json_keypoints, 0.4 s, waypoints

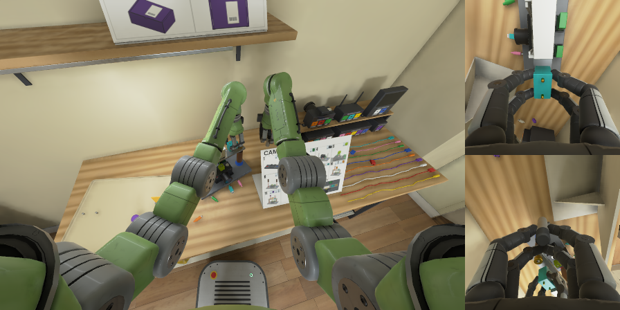R 629 -152 1076, 0 0 -100, -100 -3 0, 12, tips 18 -14 145, 18 15 145, -18 5 142, -18 -4 142. L 617 -1 1054, -1 1 -100, 84 54 0, 21, tips 19 19 146, 18 -19 146, -18 -18 146, -18 19 146. Base. Head 0 52. Camera 112 -1 1621, 61 0 -79, 0 -100 0
{"right": {"points": [629.6, -152.2, 1195.6, 645.4, -151.4, 1075.6, 612.9, -152.3, 1075.7], "thumb": [18.3, -13.7, 145.1], "index": [18.4, 14.7, 145.4], "middle": [-18.4, 4.8, 141.7], "ring": [-18.4, -4.5, 141.9]}, "left": {"points": [617.4, -2.5, 1173.8, 633.9, 10.4, 1053.8, 599.4, -11.9, 1053.7], "thumb": [18.6, 18.5, 145.6], "index": [18.4, -18.5, 145.9], "middle": [-18.4, -18.3, 145.5], "ring": [-18.4, 18.9, 145.5]}, "base": [0.0, 0.0, 0.000], "head": [0.001, 0.909]}

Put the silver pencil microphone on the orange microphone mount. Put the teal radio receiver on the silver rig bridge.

{"right": {"points": [628.9, -151.5, 1196.2, 638.4, -150.9, 1076.2, 618.4, -151.5, 1076.2], "thumb": [18.3, 16.5, 127.4], "index": [18.4, -28.0, 116.1], "middle": [-18.4, -27.5, 118.6], "ring": [-18.4, 28.1, 118.7]}, "left": {"points": [616.7, 0.3, 1164.2, 627.1, 9.1, 1044.3, 605.0, -5.2, 1044.2], "thumb": [18.6, -9.4, 130.7], "index": [18.4, 21.9, 121.4], "middle": [-18.4, 20.2, 123.0], "ring": [-18.4, -20.1, 122.5]}, "base": [0.0, 0.1, 0.000]}
